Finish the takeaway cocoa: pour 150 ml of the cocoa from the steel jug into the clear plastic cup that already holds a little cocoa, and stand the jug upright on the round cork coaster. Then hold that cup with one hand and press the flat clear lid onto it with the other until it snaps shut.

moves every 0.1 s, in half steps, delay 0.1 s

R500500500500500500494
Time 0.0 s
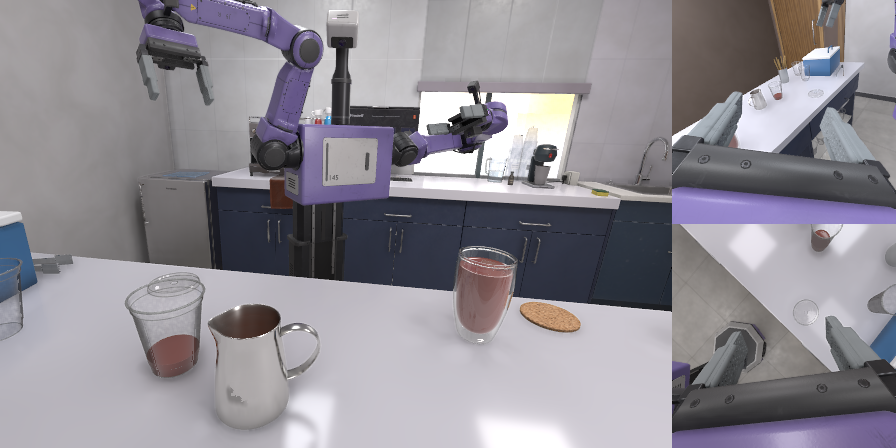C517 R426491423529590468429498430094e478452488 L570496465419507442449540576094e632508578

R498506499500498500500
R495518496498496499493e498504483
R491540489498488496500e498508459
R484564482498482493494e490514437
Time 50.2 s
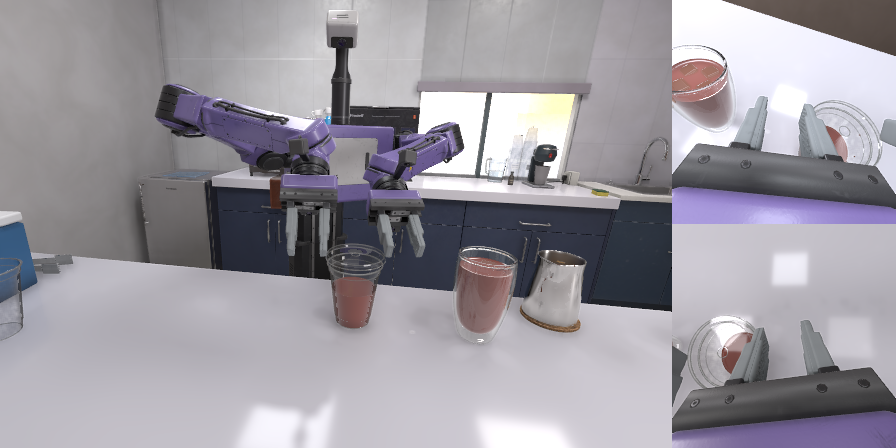C517 R490550372501575434400499497040e415494444 L530549373504545411400501496039e579508486

R504512501 L492510501
R504510501 L492510501
R504508501 L492508501
L492506504
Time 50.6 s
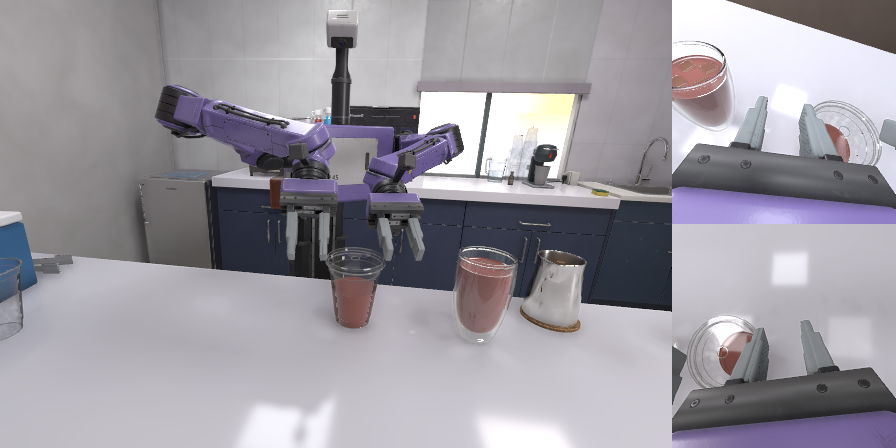C517 R490551372501575434400499497040e415495444 L530550373504545411400501496039e579509486

R503502503
R502500501 L495502503
R499500502 L497500503
R493500499 L503500503
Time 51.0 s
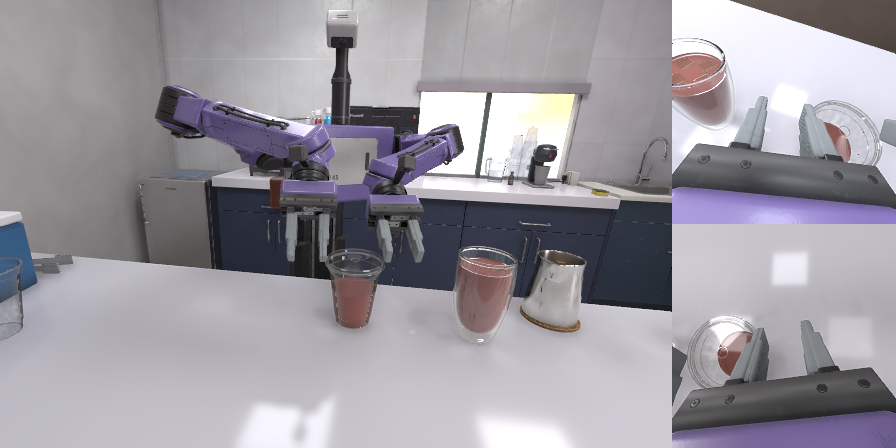C517 R490552372502575434400499497040e415495444 L530551373504545411400501496040e579509486

R487500500 L512500502
R483500502 L517500501
R482500500 L518498500
R486500501 L514498502
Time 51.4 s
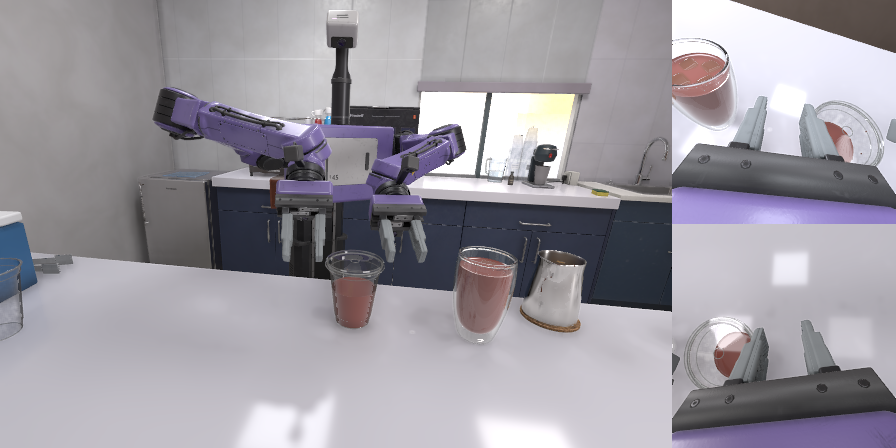C517 R488552372502575434400500496041e414496445 L531551373503545411400500497041e580509487

hold
L504500501
R500498500
hold
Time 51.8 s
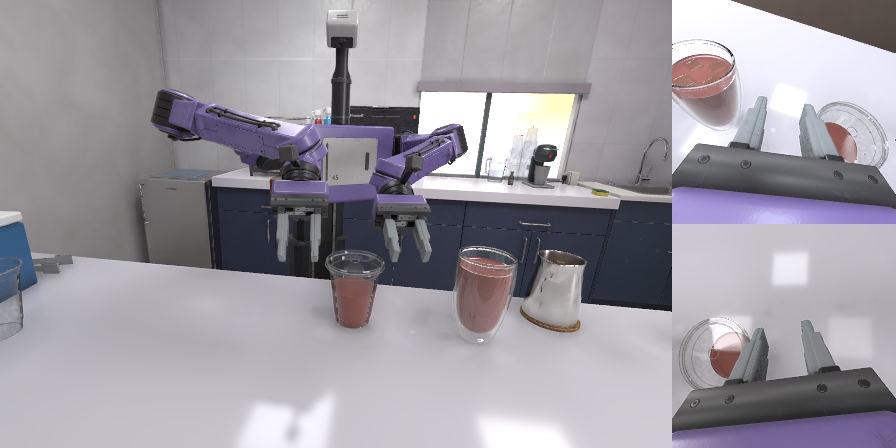C517 R487552372502575434400500496041e412497446 L533551373503545411400500497041e582509487

hold
R500492500 L505504509497504500500
R500484500 L510512519494510501500
R503470500 L513524537489520501500
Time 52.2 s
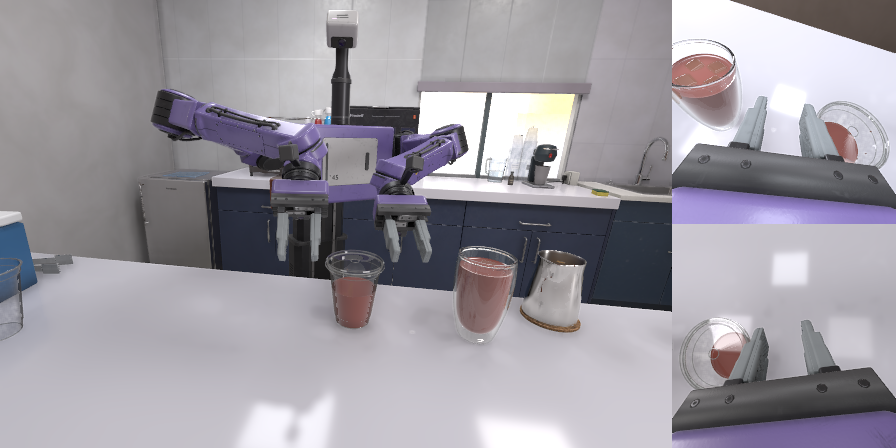C517 R487551372502575434400500496041e412497446 L533551374502545411400500498041e582509487

R507460501498496499503 L510534553486530501515
R517460501497486497500 L497540563482536503500
R526468501496476499500 L479542566482540503537
R536482501494466498500 L455544557481542505500
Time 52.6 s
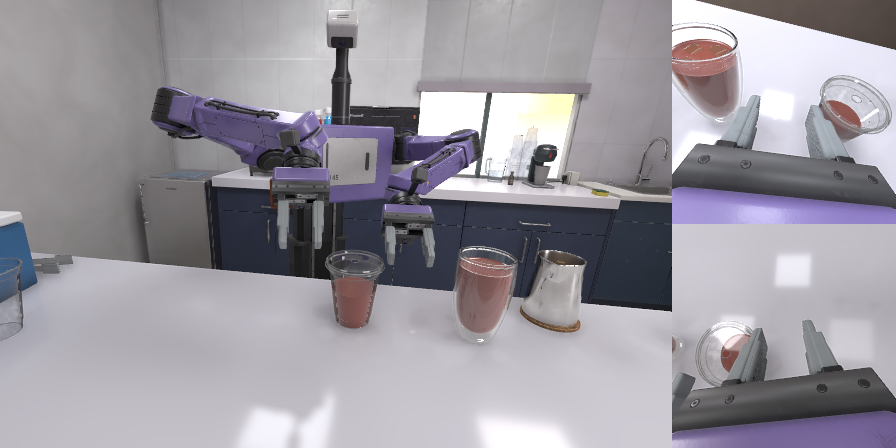C517 R488546372505575434400501493044e412495446 L534556382488537408401500513070e594512491

R541492501493460496504 L439544545481544505516
R548498501491456495500 L427544525481542507500
R550500503491456495500 L424540510482538506500
R550500503491454495500 L433530496485530506500
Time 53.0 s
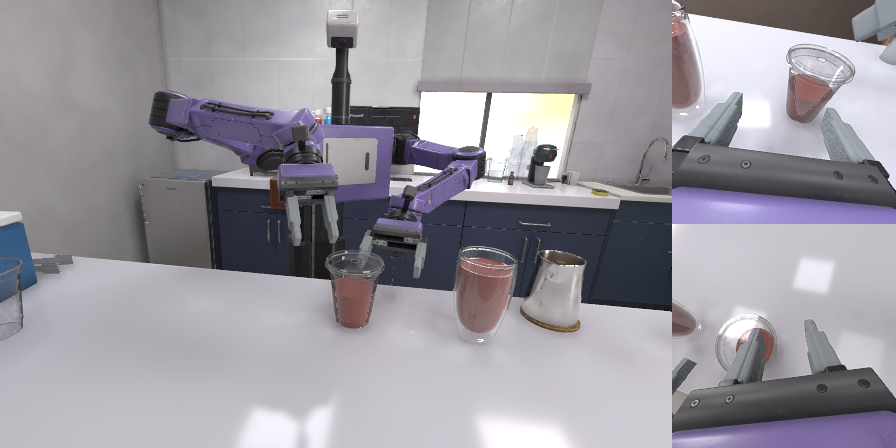C517 R495544372521572434404501471048e410497447 L525563388465527410407500536094e601524495

R549500504491454495505 L449522489489522504500
R549500504491454495500 L469512490
R550498505491454495500
R550498505493456496500
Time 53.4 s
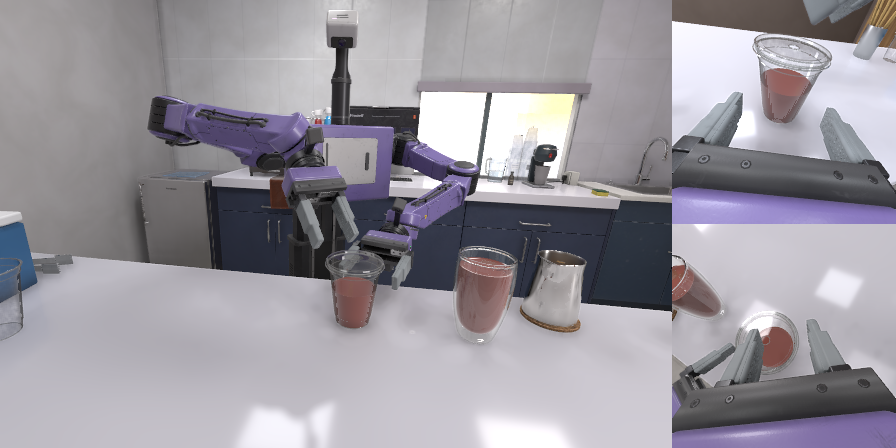C517 R503544372539568438415501448053e409500447 L517567387454521414412500547094e597535495

R547498506493458496500
R537498505493466496500
R526500503495476496500
R513500503497486497500
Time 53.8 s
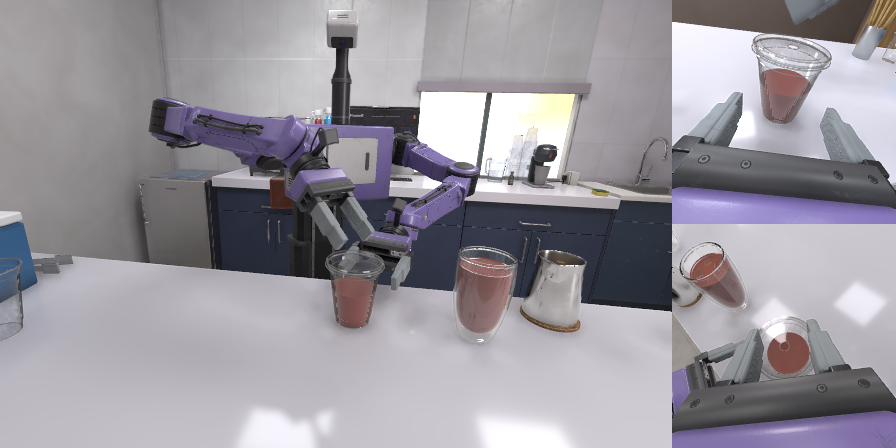C517 R510544373553565445428500430053e409501446 L516567387454521414412500547094e597536495

hold
hold
hold
hold
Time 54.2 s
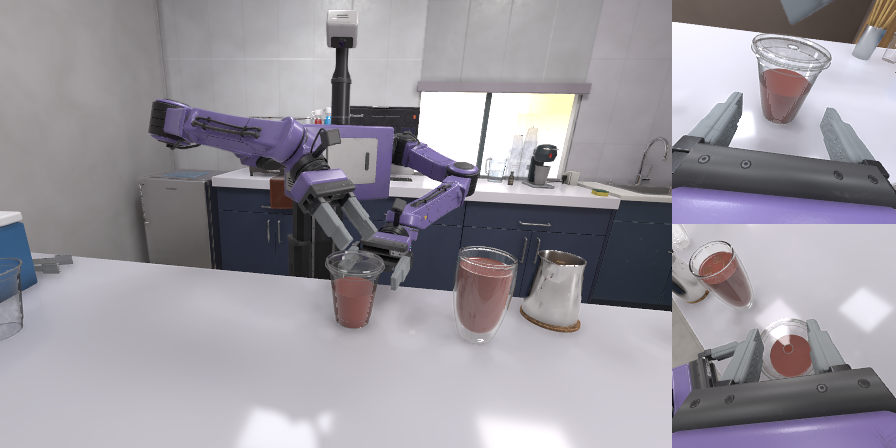C517 R511544373556564447431500427053e409501446 L516567387454521414412500547094e597536495

R500504500 L497500495
R500510500 L492500485
R500518500 L483502470
R500524500 L478504455
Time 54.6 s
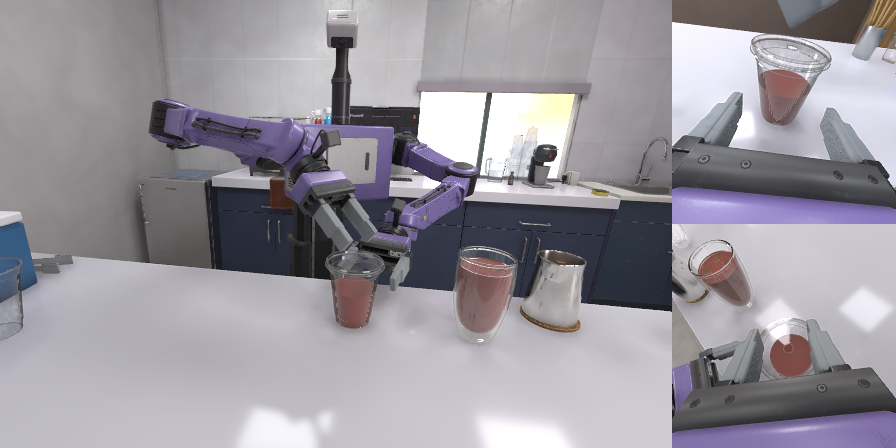C517 R511545373556564447431500427053e409502446 L516567386454521414412500547094e596536494

R500522500 L470504446
R500518500 L469504443
R500512500 L471502447
L476502457
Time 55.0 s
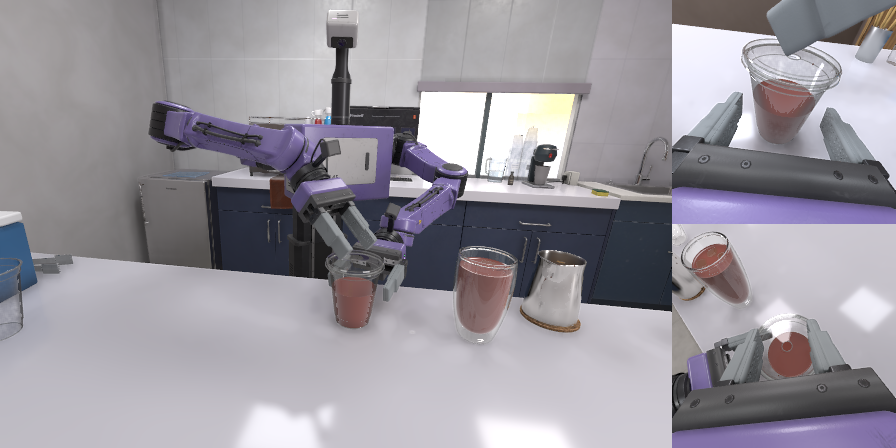C517 R511548373556564447431500427053e410502445 L511568377454521414412500547094e587537490

L483500467
L488500480
hold
L498500496
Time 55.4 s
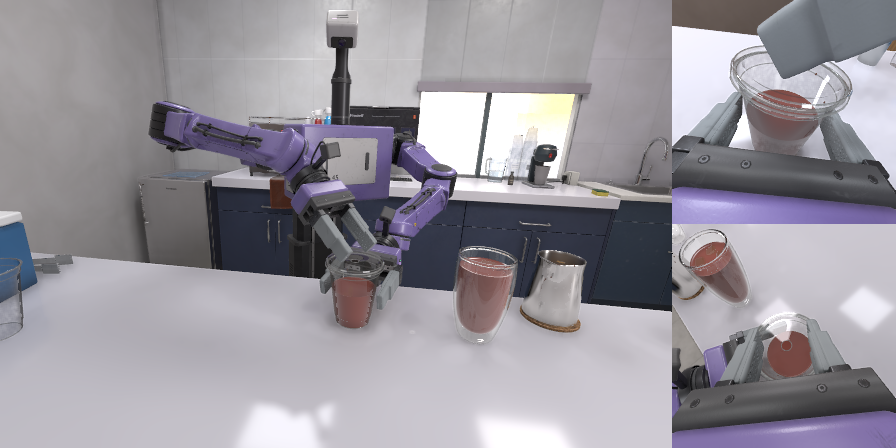C517 R511549373556564447431500427053e410503445 L508568372454521414412500547094e578537488

hold
L500500500500500500497
hold
hold
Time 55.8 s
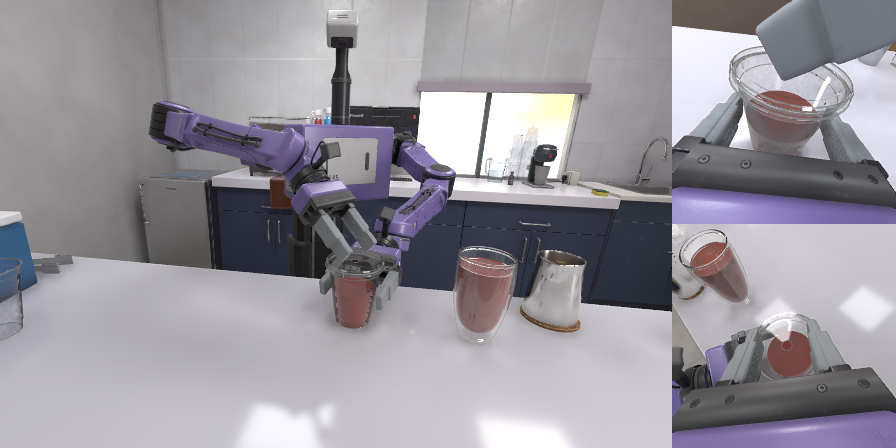C517 R512549373556564447431500427053e410503445 L508568372454521414412500547091e577537488

L500498500500500500497
hold
L502498501500500500497
L502500501
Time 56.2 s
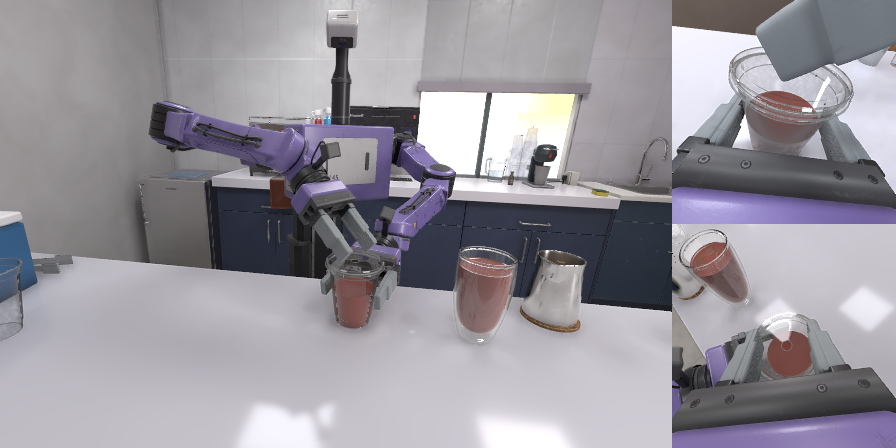C517 R511549373556564447431500427053e410503445 L508568372454521414412500547085e577537488

L502500501500500500497
hold
L500500500500500500497
hold
